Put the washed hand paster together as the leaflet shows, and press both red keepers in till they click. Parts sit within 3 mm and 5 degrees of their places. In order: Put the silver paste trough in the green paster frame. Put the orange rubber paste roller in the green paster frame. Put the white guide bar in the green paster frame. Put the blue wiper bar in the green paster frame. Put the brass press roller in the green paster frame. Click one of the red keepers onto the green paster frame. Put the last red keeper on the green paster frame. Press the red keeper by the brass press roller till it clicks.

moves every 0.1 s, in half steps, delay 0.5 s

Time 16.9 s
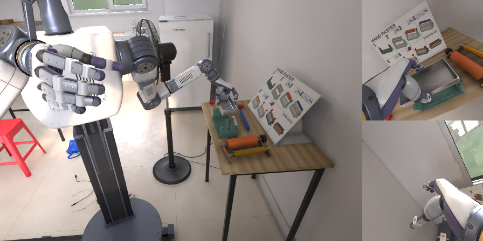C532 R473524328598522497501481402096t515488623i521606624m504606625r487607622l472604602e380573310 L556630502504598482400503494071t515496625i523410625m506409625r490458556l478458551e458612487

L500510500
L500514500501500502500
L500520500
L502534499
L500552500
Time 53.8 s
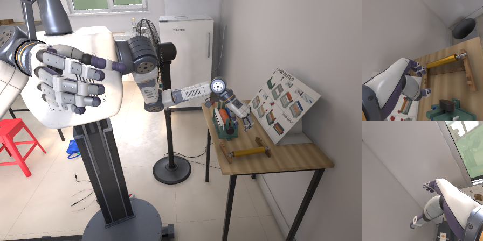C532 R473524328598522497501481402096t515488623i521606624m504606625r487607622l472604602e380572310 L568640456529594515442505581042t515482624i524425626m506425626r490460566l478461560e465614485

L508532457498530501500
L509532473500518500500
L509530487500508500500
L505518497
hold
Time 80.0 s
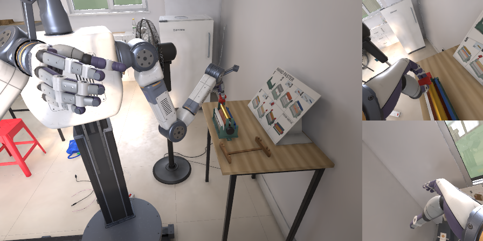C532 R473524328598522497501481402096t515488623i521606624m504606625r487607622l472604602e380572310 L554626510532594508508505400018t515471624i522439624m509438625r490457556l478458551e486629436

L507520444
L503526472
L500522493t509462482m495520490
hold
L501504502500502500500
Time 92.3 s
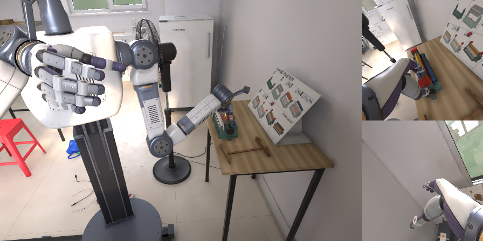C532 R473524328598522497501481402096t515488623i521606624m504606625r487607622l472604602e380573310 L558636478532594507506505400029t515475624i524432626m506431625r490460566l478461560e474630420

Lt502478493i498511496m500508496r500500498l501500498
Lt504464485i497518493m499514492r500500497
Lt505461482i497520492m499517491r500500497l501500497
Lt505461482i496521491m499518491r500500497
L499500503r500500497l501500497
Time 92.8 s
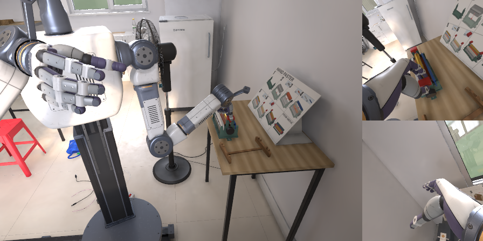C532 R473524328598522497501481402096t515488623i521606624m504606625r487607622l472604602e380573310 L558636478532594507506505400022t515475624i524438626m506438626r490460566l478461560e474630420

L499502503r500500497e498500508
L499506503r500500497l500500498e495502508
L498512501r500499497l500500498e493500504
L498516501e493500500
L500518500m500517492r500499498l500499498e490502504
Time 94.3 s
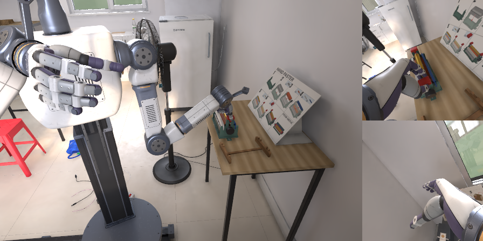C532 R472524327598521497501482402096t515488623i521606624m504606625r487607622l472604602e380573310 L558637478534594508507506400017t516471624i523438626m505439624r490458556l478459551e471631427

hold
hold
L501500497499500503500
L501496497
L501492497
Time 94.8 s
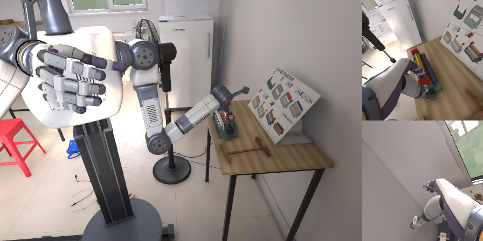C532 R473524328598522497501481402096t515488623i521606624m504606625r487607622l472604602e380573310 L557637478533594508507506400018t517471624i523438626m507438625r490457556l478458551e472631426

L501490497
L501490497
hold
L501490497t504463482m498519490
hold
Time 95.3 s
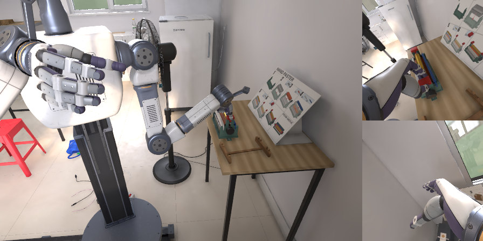C532 R473524328598522497501481402096t515488623i521606624m504606625r487607622l472604602e380572310 L557636479532594507507505400018t517471624i523438626m507438625r490457556l478458551e473631426

hold
L497498499500500500500
hold
hold
L499498498
L500500500
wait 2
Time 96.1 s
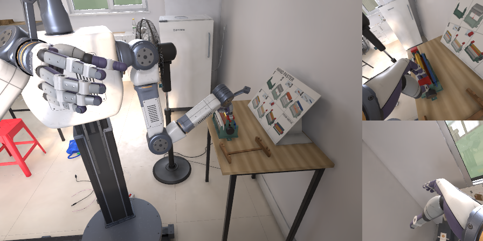C532 R473524328598522497501481402096t515488623i521606624m504606625r487607622l472604602e380572310 L557636478531595507507505400018t516471624i523438626m506438625r490457556l478458551e473630426

hold
Lt503473490i498516495m500513494
Lt501492498i500505499m500504499
Lt500501500i500499500m500499500
Lt500503500i500497500m499497500
Lt500504499i499494499m500495499
Lt499506500i500492499m500492500r500501502l500500503
Lt499504500i500495499m501495500r500502506l501502505
Lt499501500i501498500r500501504l501503504
L500494500t499499500r500502506l501502504
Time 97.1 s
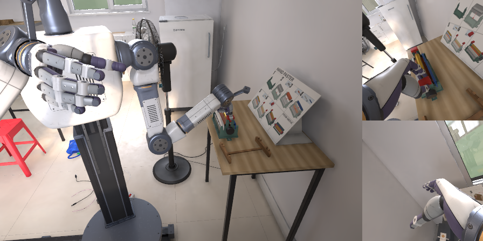C532 R473524328598522497501481402096t515488623i521606624m504606625r487607622l472604602e380573310 L557636479532595507507505400021t517473624i523436626m506437625r490457556l478458551e473630426

L499478498499500498500r500501505l501501504
L498456497l500500503
L491434494r500500502
L479422489
L459422481e513498501
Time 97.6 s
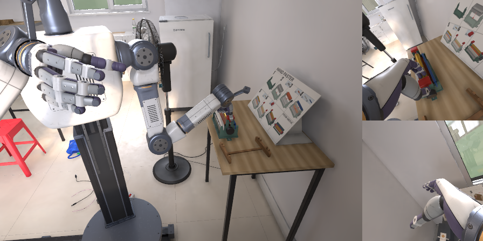C532 R473524328598522497501481402096t515488623i521606624m504606625r487607622l472604602e380573310 L557636479531595507507505400033t516478624i523429625m506430625r490458561l478461556e473630426

L442430472e501496476
L437442471e500492443
L445454473e508486422
L461468480e507486436
L476480489e507490458
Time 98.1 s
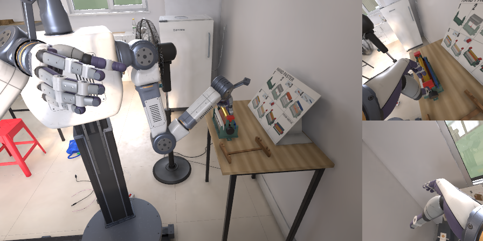C532 R473524328598522497501481402096t515488623i521606624m504606625r487607622l472604602e380572310 L555623477532594507507505400033t515477624i524429625m506430625r490460566l478461559e479630425

R501500502 L488492496e503496482
Le500500493
hold
hold
hold
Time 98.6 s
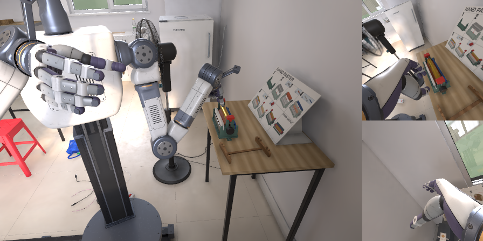C532 R473524327598522497501481402096t515488623i521606624m504606625r487607622l472604602e380572310 L542611471532594507507505400032t515477624i524429625m506430625r490460566l478461559e480627412

hold
hold
hold
hold
hold
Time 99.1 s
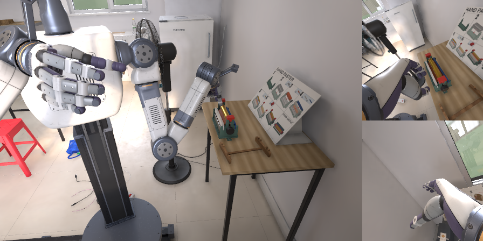C532 R473524328598522497501481402096t515488623i521606624m504606625r487607622l472604602e380573310 L541610471532594507507505400032t515477624i524429625m506430625r490460566l478461559e480627411

hold
hold
hold
hold
hold
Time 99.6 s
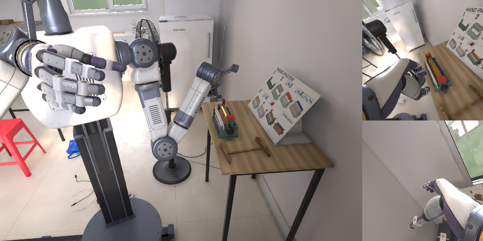C532 R473524328598522497501481402096t515488623i521606624m504606625r487607622l472604602e380573310 L541610471532594507507505400032t515477624i524429625m506430625r490460566l478461559e480627411

hold
hold
hold
hold
hold
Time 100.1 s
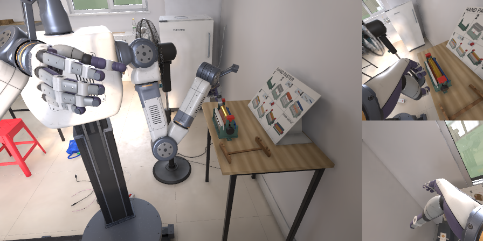C532 R473524328598522497501481402096t515488623i521606624m504606625r487607622l472604602e380573310 L541610471532594507507505400032t515477624i524429625m506430625r490460566l478461559e480627411

done
